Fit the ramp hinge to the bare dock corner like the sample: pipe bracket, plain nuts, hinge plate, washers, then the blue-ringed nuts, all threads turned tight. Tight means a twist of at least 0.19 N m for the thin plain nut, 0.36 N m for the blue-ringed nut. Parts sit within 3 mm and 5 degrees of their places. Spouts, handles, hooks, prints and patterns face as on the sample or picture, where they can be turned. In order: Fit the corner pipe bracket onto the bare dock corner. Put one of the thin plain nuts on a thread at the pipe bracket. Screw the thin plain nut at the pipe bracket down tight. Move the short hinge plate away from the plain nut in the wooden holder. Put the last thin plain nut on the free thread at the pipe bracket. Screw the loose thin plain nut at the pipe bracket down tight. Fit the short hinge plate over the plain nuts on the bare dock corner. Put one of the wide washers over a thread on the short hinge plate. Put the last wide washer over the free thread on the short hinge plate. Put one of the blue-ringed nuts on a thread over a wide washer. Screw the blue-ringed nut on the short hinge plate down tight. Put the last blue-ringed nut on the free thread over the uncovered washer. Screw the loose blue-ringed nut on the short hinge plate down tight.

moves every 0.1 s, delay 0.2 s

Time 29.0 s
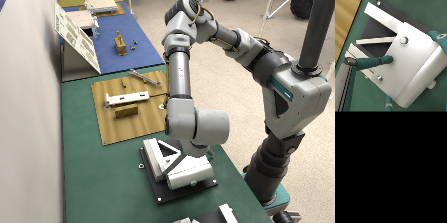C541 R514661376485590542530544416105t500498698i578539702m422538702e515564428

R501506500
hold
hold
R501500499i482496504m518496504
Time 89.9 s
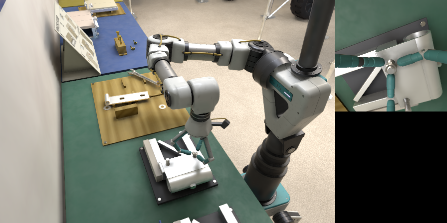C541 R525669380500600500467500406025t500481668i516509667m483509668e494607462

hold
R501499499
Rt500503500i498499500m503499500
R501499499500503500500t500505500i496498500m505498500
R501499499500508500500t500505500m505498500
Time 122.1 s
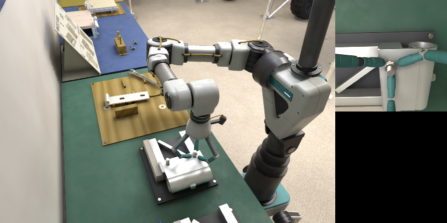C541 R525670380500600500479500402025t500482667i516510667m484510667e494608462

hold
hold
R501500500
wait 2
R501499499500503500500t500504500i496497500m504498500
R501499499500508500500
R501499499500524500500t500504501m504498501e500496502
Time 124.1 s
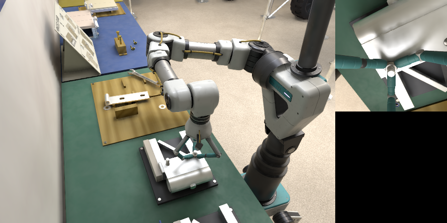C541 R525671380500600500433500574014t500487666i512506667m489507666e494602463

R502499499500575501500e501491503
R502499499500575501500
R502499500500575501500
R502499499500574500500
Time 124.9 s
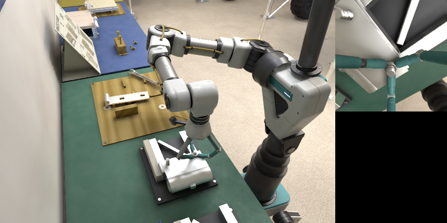C541 R525671380500600500587499550014t500486666i512506667m489507666e496596463

R501499500499575500500
R501499500500574500500e503487503
R501499500500570500500
R501499499500550500500
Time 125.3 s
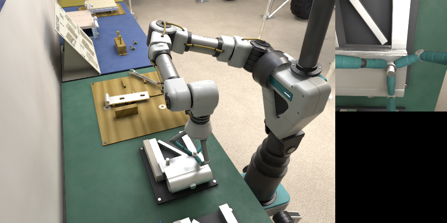C541 R525671380500600500593500463014t500486666i511506667m488507666e496592464

hold
hold
hold
hold
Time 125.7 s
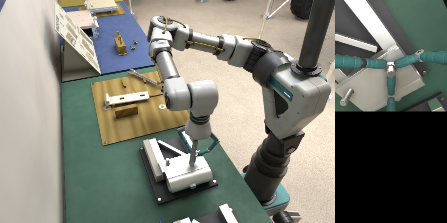C541 R525671380500600500568500427014t500486666i511506667m488507666e497589464

R501498500500497501500t500504498i493497496m506497497
R501498500500492501500t500501499i498499499m502499499
R501498499500476500500t500499500i501500500m499500500
R502499499500459500500t500499500i501500500m499500500
R501499499501443500500t500498500i502500500m499501500
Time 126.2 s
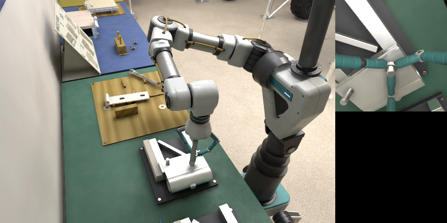C541 R525671380500600500572500431015t500486666i512507667m487507667e497590464

R502499500501433500500t500498500i502501500m499502500
R501499499500428500500t500497500i502501500m498502500
R501499499500426500500m499501499e498511501
R501499500500426500500i501500500
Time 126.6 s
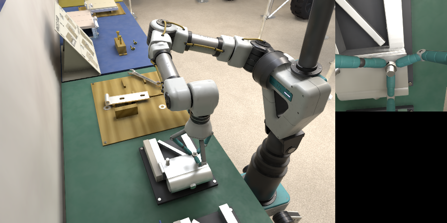C541 R525671380500600500600500492021t500483666i514508667m486508667e496594463

R502499499500426500500i502501500m499500500
R502500499500426500500t500500501
R501500499500425500500
R501499499500425500500e498509503
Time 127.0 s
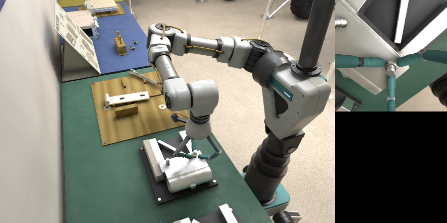C541 R525671380500600500569500572024t500481666i516509667m484509667e495598463

R501499500500425500500
R501499500500426501500
R501499500500426500500
R501499499500426500500
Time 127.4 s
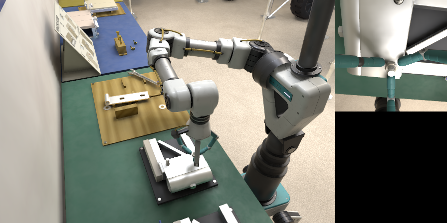C541 R525671380500600500486500599025t500481667i517509667m484509667e495601463

R501499499500425500500e499509502
R501499499500425500500
R502499500500425500500
R502500500500426500500
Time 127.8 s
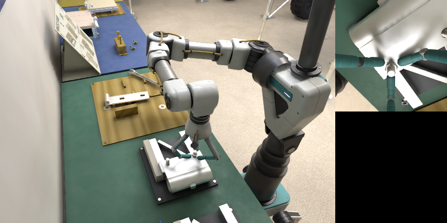C541 R525671380500600500414500551025t500481667i517509667m484509667e494604463

R501499499500426500500e500506501
R501499499500426500500
R501499499501425500500
R501500499501425500500
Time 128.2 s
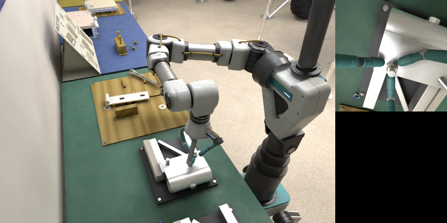C541 R525671380500600500406500465025t500481667i517509667m484509667e494606463

R501499499500430500500
R501498499500451500500
R501499500500474500500
hold
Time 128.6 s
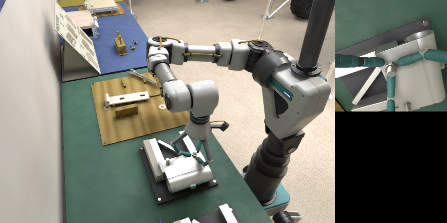C541 R525671380500600500466500406025t500481667i517509667m484509667e494609462

hold
hold
R502499499500504501500t500502500i498499500m502499500
R502499499500509501500t500505500i496498500m504498500
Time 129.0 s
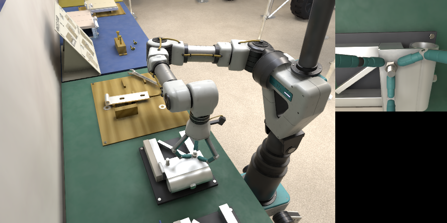C541 R525671380500600500480500402025t500481667i517509667m484509667e494609462

R502499499500524500500i496498500e500496503
R501499500500541500500t500505500i496498500m504498500
R501499500500557500500t500499500i496498500m499500500
R501499499500567500500t500501499i498499499m501498499
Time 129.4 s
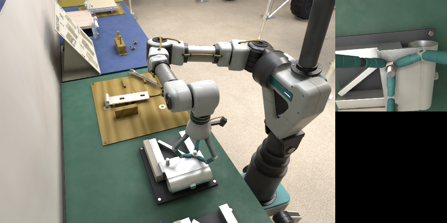C541 R525671380500600500463500407017t500485668i513507667m487508667e494608462

R501499499500572500500t500505497i494497496m505496497
R501499500500574500500t500508495i492495494m509494495e500495505
R501499500500574501500t500508496i491495495m509494495
R502498500500575501500m508495495
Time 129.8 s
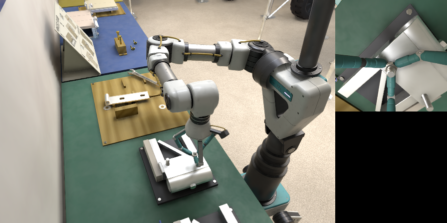C541 R525671380500600500408500461015t500486667i512507667m487507667e494606462

R502498499500575501500i491496495
R501498500499575500500e501493505
R501498500499574500500
R501498500500574500500
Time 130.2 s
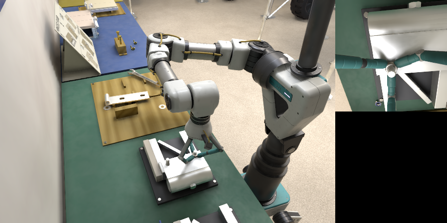C541 R525671380500600501412500548014t500487667i512507667m488508667e494604462

R502498500500574500500
R502498500500575501500e502489501
R502498500500575501500
R502498500500575501500
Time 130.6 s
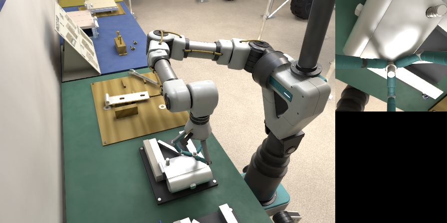C541 R525671380500600500482500598014t500487667i512506667m488507667e495601463

R502498500500574500500
R502498500500574500500
R502498499500574500500e502488503
R502498499500575501500
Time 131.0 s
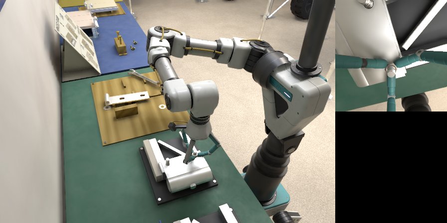C541 R525671380500600500566500575014t500487667i512506667m488507667e495598463

R502498499500575501500
R502498499500574501500
R502498500499574500500
R502498499500570500500
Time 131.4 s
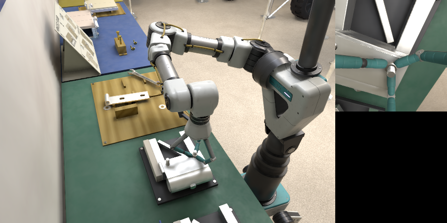C541 R525672380500600501600500495014t500487667i512506667m488507666e496593463

R502498499500550500500
R502498499500526500500
Rt500506497i493496496m507496497
Rt500507496i492496495m508496496
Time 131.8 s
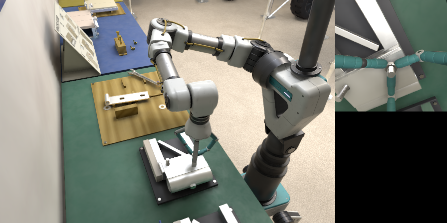C541 R525672380500600500571500429014t500487667i511506667m488507667e497591463

Rt500506497i493496496m507496497
Rt500503498i496498498m504497498
R502498499500497501500t500501499i499499499m501499499
R501498499500492501500t500499500i501500500m500501500
R501498499500476501500i501501500m499501500
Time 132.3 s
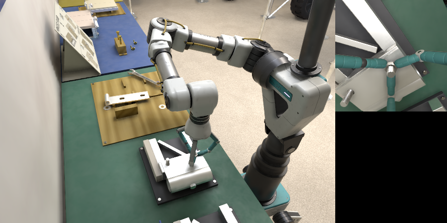C541 R525672380500600500569500427016t500486667i512507667m487507667e497591464

R501498499501459500500t500499500i501501500m499501500e499504500
R501499500501443500500t500498500i502501500m498501500
R501499499501433500500t500497500i503502500m497502500
R501500499500428500500m498501500
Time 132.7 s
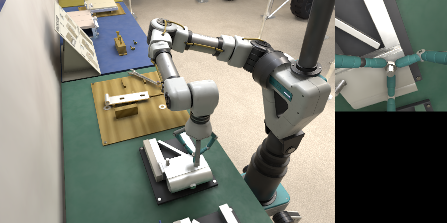C541 R525671380500600500592500461020t500484667i513508667m486508667e496592463

R501499499500426500500t500499499
R501499500500426500500
R501499500500425500500t500499500e498511503
R501499500500425500500
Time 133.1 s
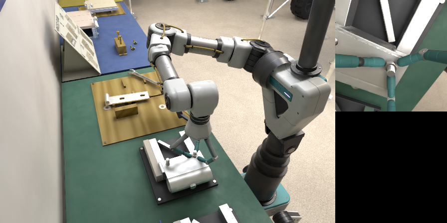C541 R525671380500600500589500546024t500482667i516509667m484509668e495596463

R501499499500425500500t500500501i501500500
R502499499500426500500
R502500499500426500500e499509501
R501499499500426500500
